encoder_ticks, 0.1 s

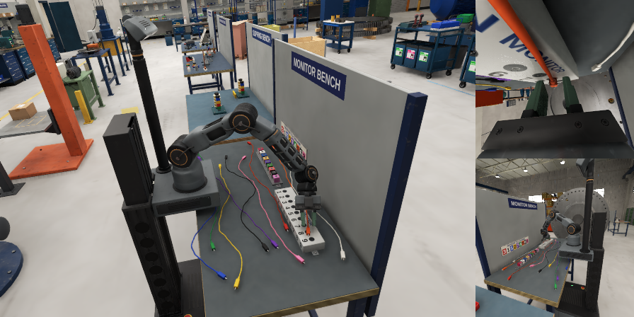R joints 24 54 87 -61 51 -52, 494 -330 63, -19 -66 -73, 96 -28 0, 28. Torso joints 573. Base. Camera 135 -1137 853, 12 86 -49, 98 -18 -8
2316,2666,3040,1356,2633,1454,28,573,0,0,2048

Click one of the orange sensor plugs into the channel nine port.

2322,2677,3020,1368,2652,1458,28,573,0,0,2048
